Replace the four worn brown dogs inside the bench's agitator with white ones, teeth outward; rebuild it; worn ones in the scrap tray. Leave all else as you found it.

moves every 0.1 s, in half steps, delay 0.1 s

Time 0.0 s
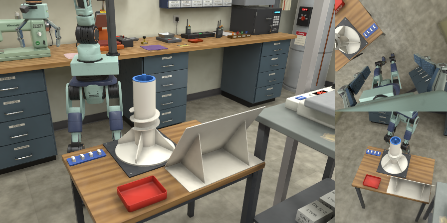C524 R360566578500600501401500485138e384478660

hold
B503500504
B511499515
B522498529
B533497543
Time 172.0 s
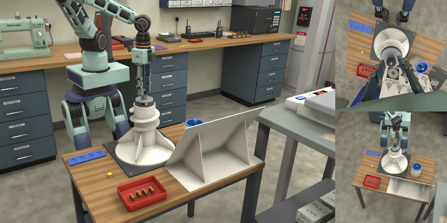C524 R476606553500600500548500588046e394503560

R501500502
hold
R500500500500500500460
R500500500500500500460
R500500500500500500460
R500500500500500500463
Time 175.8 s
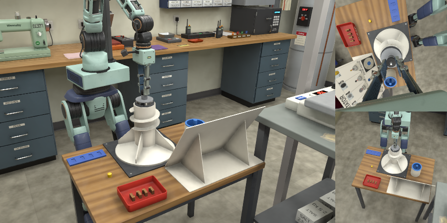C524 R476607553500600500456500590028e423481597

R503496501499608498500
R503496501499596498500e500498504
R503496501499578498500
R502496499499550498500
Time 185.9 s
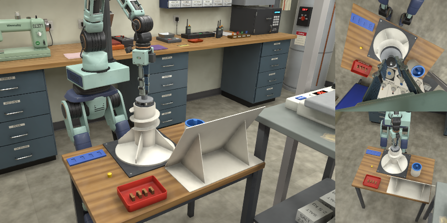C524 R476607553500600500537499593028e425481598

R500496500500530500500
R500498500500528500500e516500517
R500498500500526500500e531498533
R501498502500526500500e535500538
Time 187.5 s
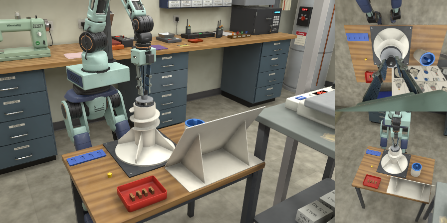C524 R476607554500600500570500572028e433482606

hold
hold
R500500500500500500517
hold
hold
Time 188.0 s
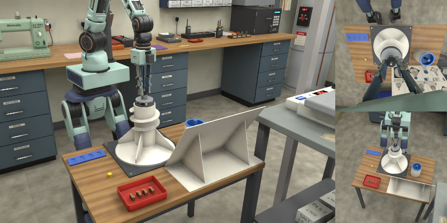C524 R476607554500600500570500572031e433482606

hold
R500498500500488500500
R500494500500456500500
R500494500500424500500
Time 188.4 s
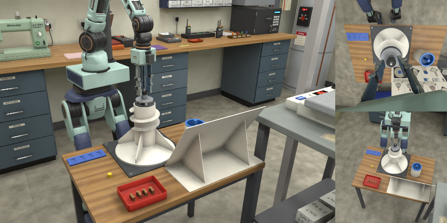C524 R476607554500600500567500574046e433482606

R500496500498402501500
R500500500498392501500
R500500500500390500500
R500500500500392500500
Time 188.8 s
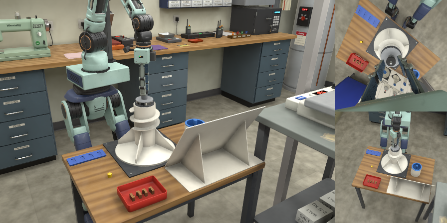C524 R476606554500600500505500600046e431481606

R500500500500388500500
R500500500501388502500
R500500500501390502500
R500500500500392500500
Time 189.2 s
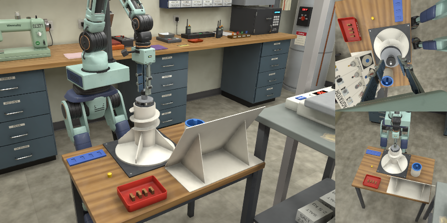C524 R476606554500600500430500572046e429481604

R500500500500404500500
R500500500498426501500
R500500500500462500500
R500500500500490500500
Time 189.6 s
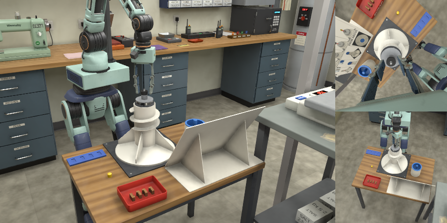C524 R476606553500600500400500509046e428481603

hold
hold
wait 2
R500502500
hold
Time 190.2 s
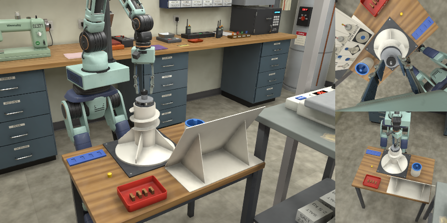C524 R476606553500600500400500504046e428481603

R500502500
hold
hold
R500500500500500500460
R500500500500500500460
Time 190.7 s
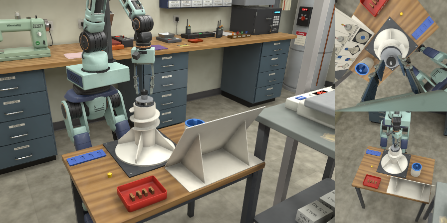C524 R476607553500600500400500504046e428481603

R500500500500500500460
R500500500500500500463
hold
hold
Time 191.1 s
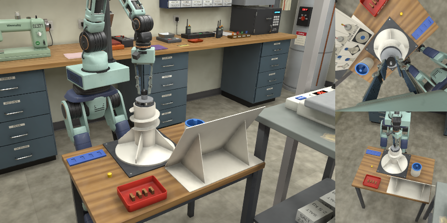C524 R476607553500600500400500504029e428481602

hold
R500500500500512500500
R500500500500526500500
R500500500500534500500
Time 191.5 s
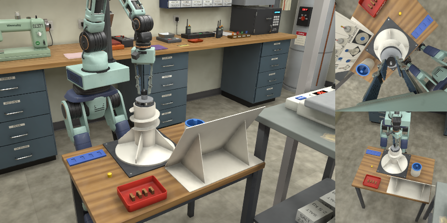C524 R476607553500600500401500511029e428481603

R500500500500536500500
R500500500500536500500
R500500500500536500500
R500500500500536500500
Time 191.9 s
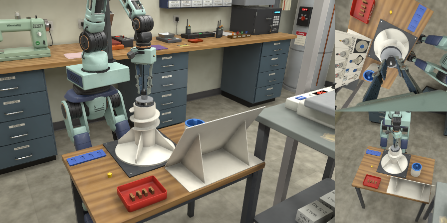C524 R476607553500600500407500537029e429481603

R500500500500536500500
R500500500502536499500
R500500500502534499500
R500500500500534500500
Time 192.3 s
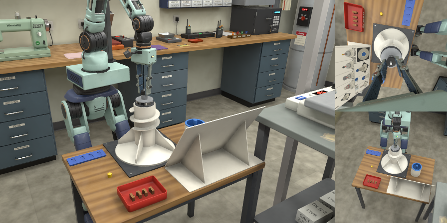C524 R476607553500600500421500561029e429481603

R500500500500536500500
R500500500499536498500
R500500500499534498500
R500500500499536498500
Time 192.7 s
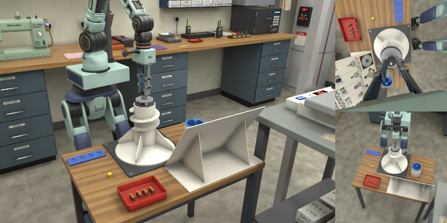C524 R476607553500600500439500580029e430481604

R500500500499536498500
R500500500499536498500
R500498500499534498500
R500498500499534498500
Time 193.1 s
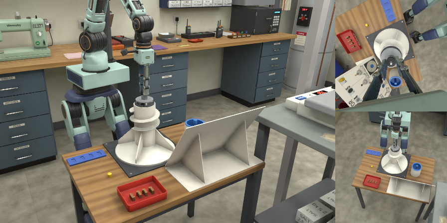C524 R476607553499600500463500593029e430481604

R500498500499536498500
R500498500499536498500
R500498500499536498500
R500498500499536498500
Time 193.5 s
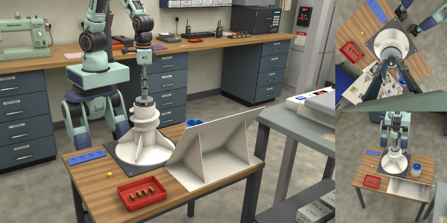C524 R476607553499600500490500599029e431481605

R500498500499534498500
R500498500499534498500
R500498500499536498500
R500498500499536498500
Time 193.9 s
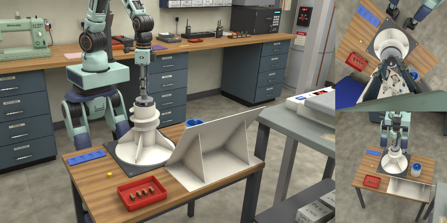C524 R476607553499600500516500599029e432482605

R500498500499534498500
R500498500499534498500
R500498500499536498500
R500498500499536498500
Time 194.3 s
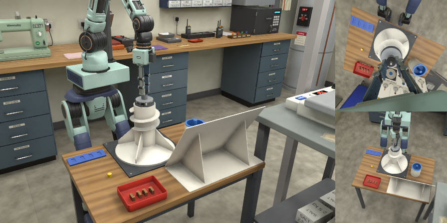C524 R476607553499600500542500591029e432482606

R500498500499534498500
R500498500499534498500
R500498500499534498500
R500498500499524498500
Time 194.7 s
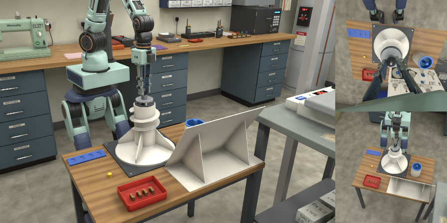C524 R476607553499600500565500576029e433482606

hold
R500498500499502498500
hold
R500498500499500498517
hold
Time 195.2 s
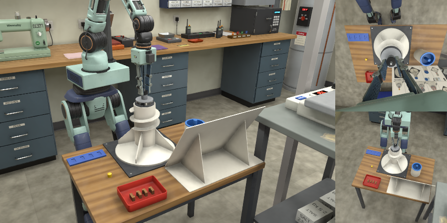C524 R476607554499600500570501571029e433482607

hold
hold
R500500500500498500500
R500500500500472500500
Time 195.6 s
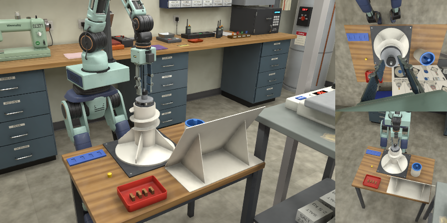C524 R476606553500600500570500571046e433482607

R500500500500438500500
R498502501500412500500
R500500500500396500500
R500500500500388500500
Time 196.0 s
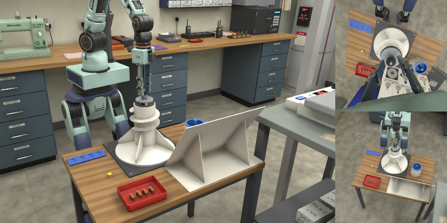C524 R476607554500600500537500593046e432481606

R500500500500388500500
R500500500499390503500
R500500500499388503500
R501500502500390500500
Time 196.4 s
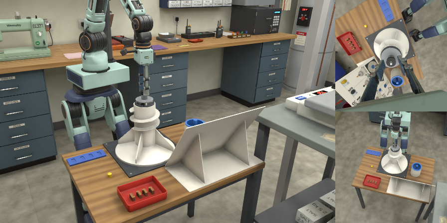C524 R476606553500600500455500589046e430481604

R500500500500392500500
R500500500500398500500
R500500500500410500500
R500500500500444500500
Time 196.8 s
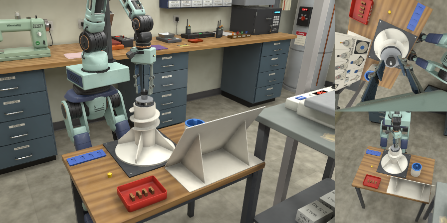C524 R476607554500600500404500529046e428481603

R500500500501478502500
hold
hold
R500500500499500498460
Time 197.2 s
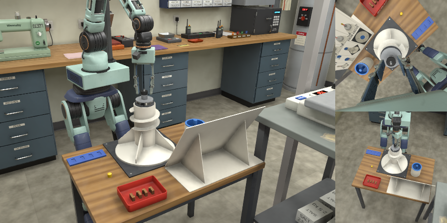C524 R476607554500600500400500504046e428481602

R500500500499500498460
R500500500500500500460
R500500500500500500463
hold
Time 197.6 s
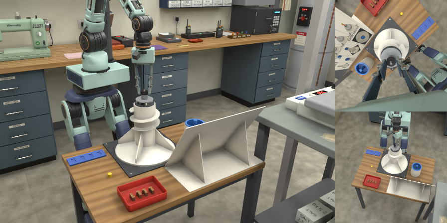C524 R476607554500600500400500504030e428481603

hold
R500500500500502500500
R500500500500514500500
R500500500500528500500
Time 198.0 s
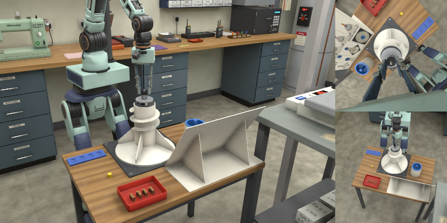C524 R476607554500600500400500504029e428481603

R500500500500534500500
R500500500500536500500
R500500500500536500500
R500500500500536500500
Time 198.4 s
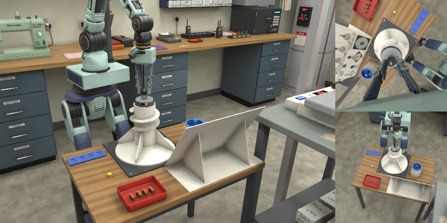C524 R476607554500600500404500528029e428481603

R500500500500534500500
R500500500500536500500
R500500500500536500500
R500500500502534499500
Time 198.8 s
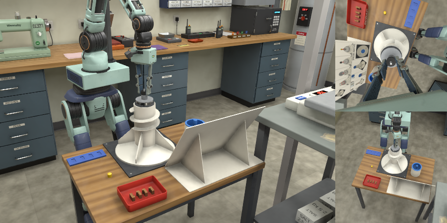C524 R476607554500600500415500552029e429481604

R500500500502534499500
R500500500500536500500
R500500500500536500500
R500500500500536500500
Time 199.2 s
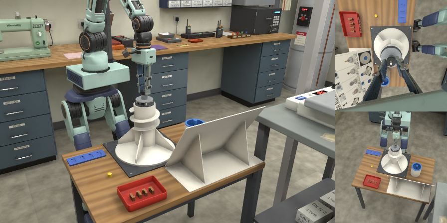C524 R476607554500600500432500573029e430481604

R500500500500536500500
R500500500500534500500
R500500500500534500500
R500500500500536500500
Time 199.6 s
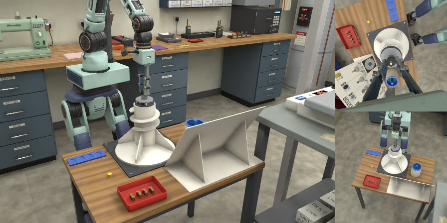C524 R476607554500600500454500589029e430481604

R500500500500536500500
R500498500500536500500
R498498501500534500500
R498498501500534500500
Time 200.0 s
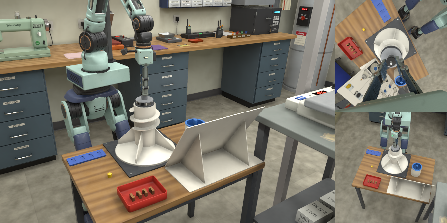C524 R476607554500600500479500598029e431481605

R498498501500536500500
R498498501500536500500
R498498501500534500500
R498498501500536500500
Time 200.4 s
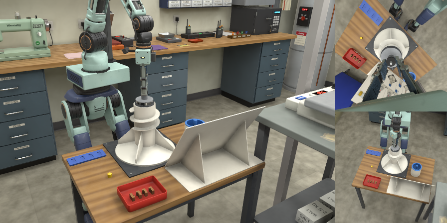C524 R476607553500600500506500600029e431481606

R498498501500536500500
R498498501500536500500
R498498501499536498500
R498498501499536498500
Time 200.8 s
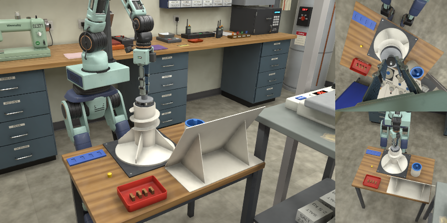C524 R476607553500600500533500595029e432481606

R498498501502536499500
R498498501502534499500
R498498501502534499500
R498498501502534499500
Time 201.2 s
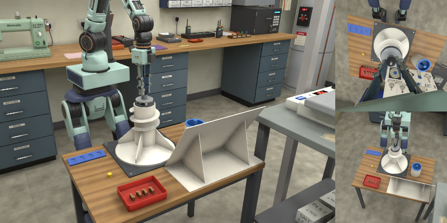C524 R476607553500600500557500582029e432482607

R498498501502524499500
hold
hold
R498498501500500500517
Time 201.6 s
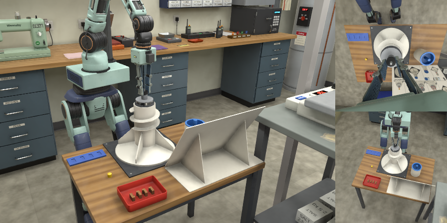C524 R476607553500600500570500571029e433482607

hold
hold
hold
R503500501500496500500
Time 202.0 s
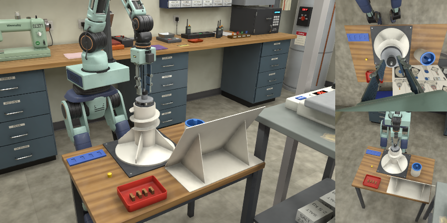C524 R476606554500600500571501571046e433482607

R503500501500470500500
R500500500500438500500
R499500498500412500500
R500500500500396500500
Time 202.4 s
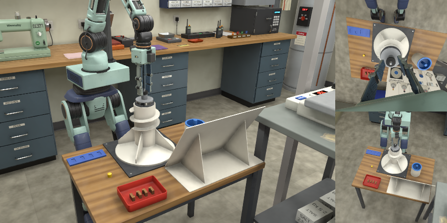C524 R476606554500600500552500585046e432481607

R500500500500392500500
R500500500500390500500
R500500500501388502500
R500500500501388502500
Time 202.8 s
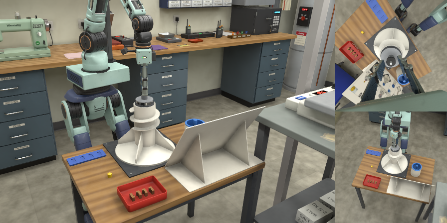C524 R476606554500600500475500597046e430481605

R500500500500390500500
R500500500500392500500
R500500500498398501500
R500500500500412500500
